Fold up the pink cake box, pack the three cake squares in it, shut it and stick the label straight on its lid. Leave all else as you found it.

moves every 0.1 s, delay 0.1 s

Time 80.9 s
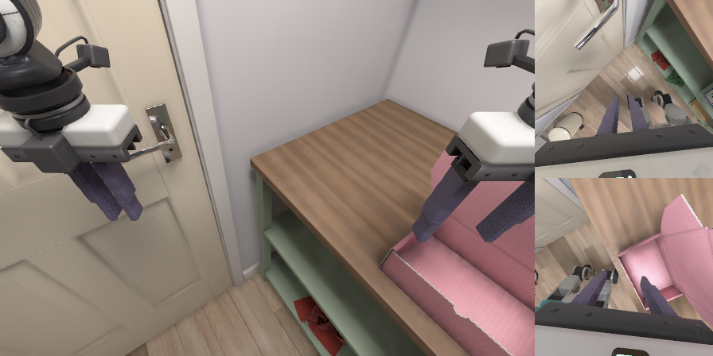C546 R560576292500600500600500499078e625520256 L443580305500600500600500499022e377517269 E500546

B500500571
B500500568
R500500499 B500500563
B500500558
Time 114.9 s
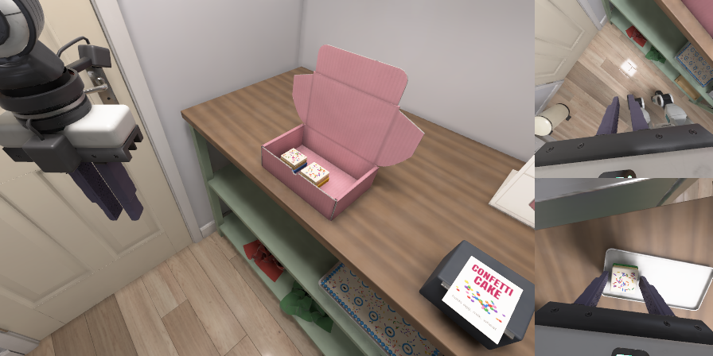C546 R691618224500600500407500464072e626539187 L443581306500600500600500499022e377517269 E500546

hold
R500500500500500500497
hold
R500500500500500500497
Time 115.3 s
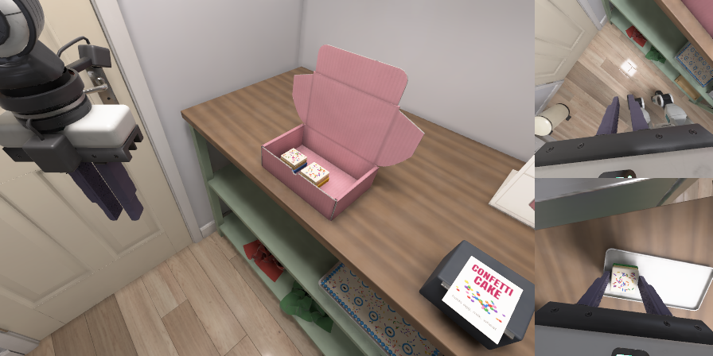C546 R691618224500600500407500464066e626539187 L443581306500600500600500499022e377517269 E500546

hold
R500500500500500500497
hold
R500500500500500500497
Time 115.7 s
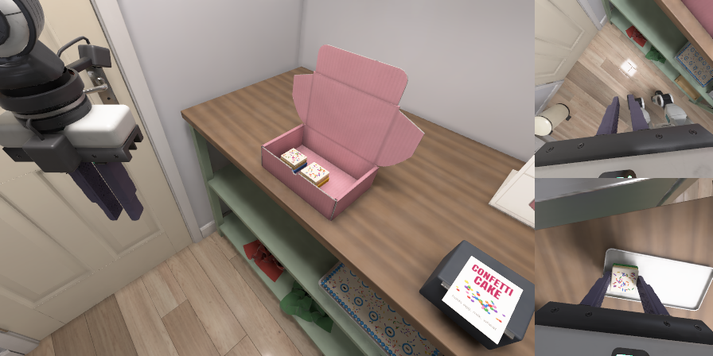C546 R691618224500600500407500464060e626539187 L443581306500600500600500499022e377517269 E500546

hold
R500500500500500500497
hold
R500500500500500500497
R500500500500500500497
R500500500500500500497
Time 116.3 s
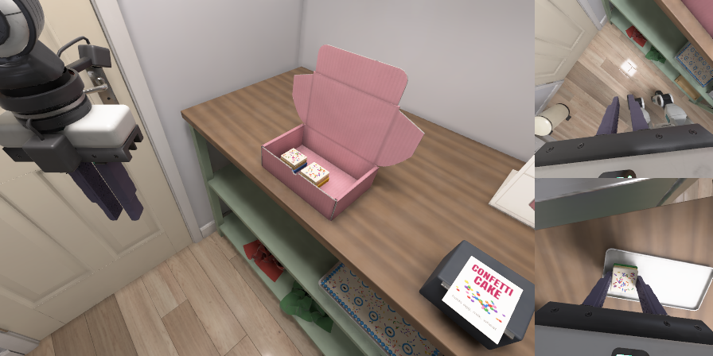C546 R691618224500600500407500464054e626539187 L443581306500600500600500499022e377517269 E500546

R500500500500500500497
R500500500500500500497
R500500500500500500497
R500500500500500500497
R500500500500500500497
R500500500500500500497
R500497500500500500497
R500481500501500500497
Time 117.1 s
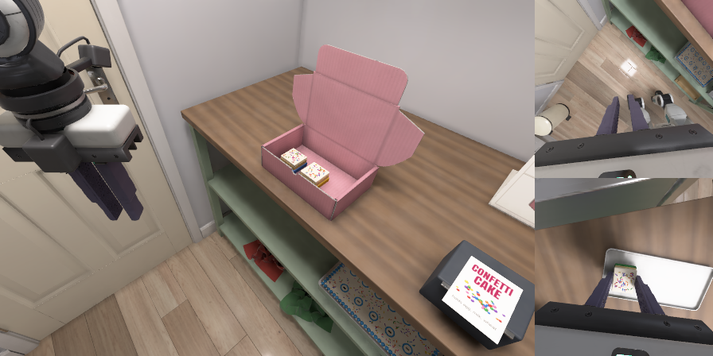C546 R691618224500600500407500464050e626539187 L443581306500600500600500499022e377517269 E500546

R499463500500500500497
R494449503
R486445511500499500497e497487495
R469462522500498500497
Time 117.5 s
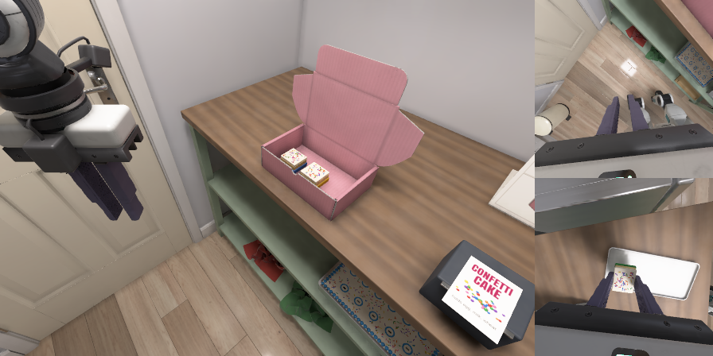C546 R690603224500600500407500464047e626535186 L443581306500600500600500499022e377517270 E500546

R453484532500497500497
R445496538500497501497
R443500539500497501497e497502495
R443501539500497501497e501504501
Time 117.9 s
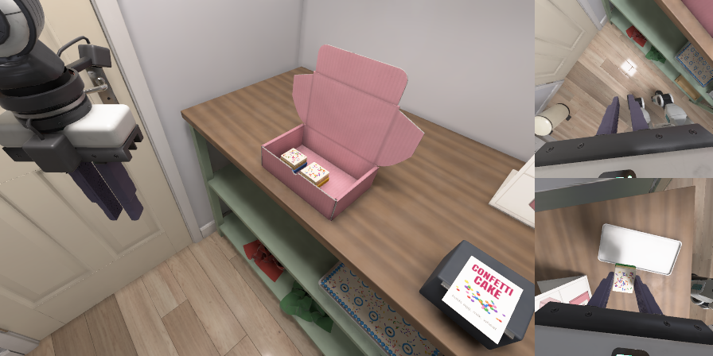C546 R676593235501600500408501461045e623532181 L443580306500600500600500499022e377517270 E500546

R443501540500497501500e505502508
R442501540500496502497e508502513
R442502540501496502500e511504520
R443501540501497501497
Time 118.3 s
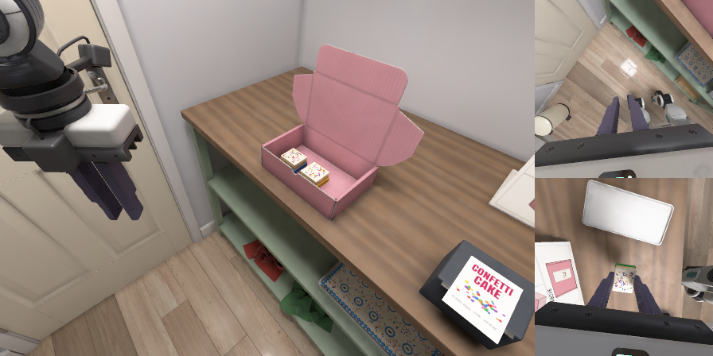C546 R651593252501600499410501457045e624533184 L443580306500600500600500499022e377517270 E500546

R443501539500497501500
R442502539500496501497
R443501540501496501500
R443501539501497501500
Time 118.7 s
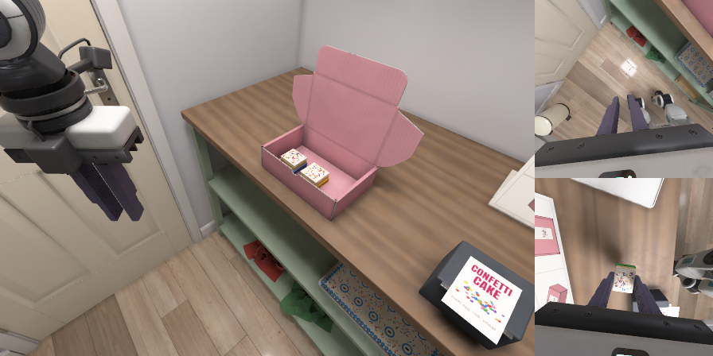C546 R627594269501600499412501452044e631534198 L443581306500600500600500499022e377517270 E500546

R443501539500497501497
R443501539500497501500
R444500539500496501500
R444500539501496501500
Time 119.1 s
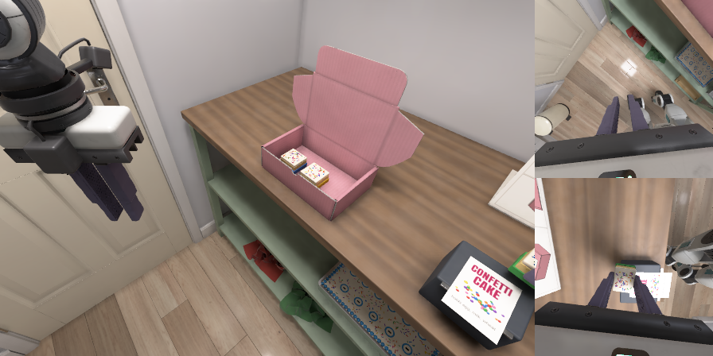C546 R602594287501600499415500448044e635537224 L443581306500600500600500499022e377517270 E500546

R444501539501497501497e483508568
R444501539501497501500e476506565
R445499539501496500500e469504563
R446500540500496500500e462503560
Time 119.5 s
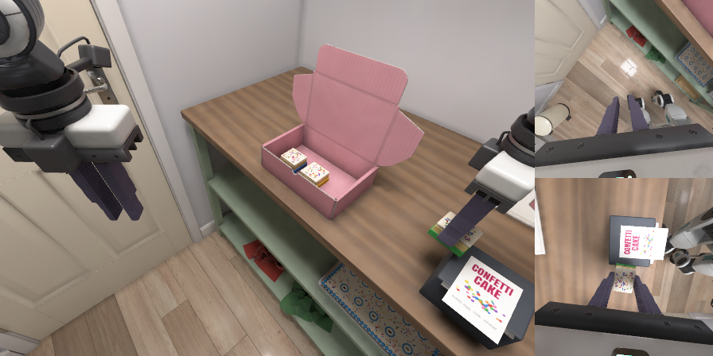C546 R575594306500600500418500443044e627540255 L443580305500600500600500499022e377517269 E500546

R447501543501497501497e459501553
R451501547501497501500
R456500551501496501500
R459499554501496500500
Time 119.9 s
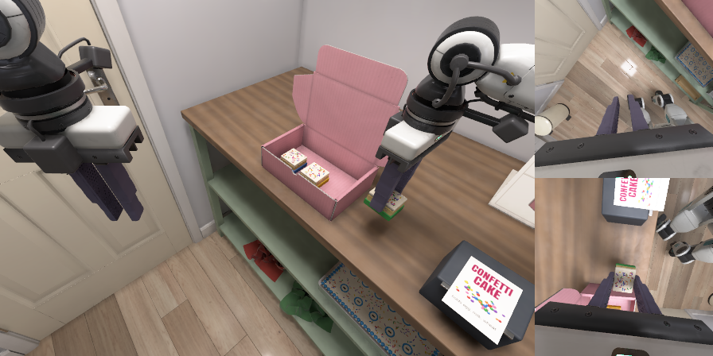C546 R554595322500600499420500439043e609541280 L443581305500600500600500499022e377517269 E500546

R463499552502497500500
R478500533502498500497
R494500512
hold
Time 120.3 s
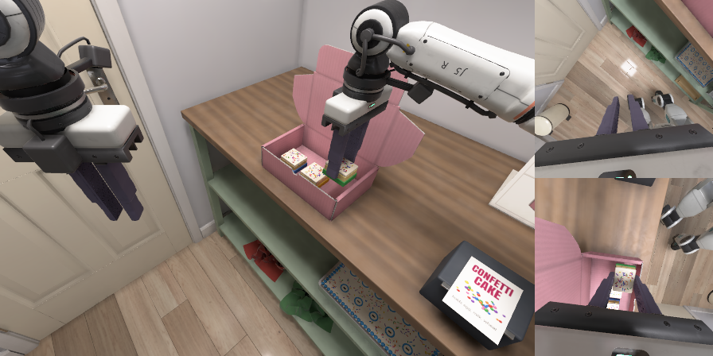C546 R537594344500600499423500436043e589540293 L443581305500600500600500499022e378517269 E500546

R502500500501500501500
R501503502
R505517509
R509533514500499500497
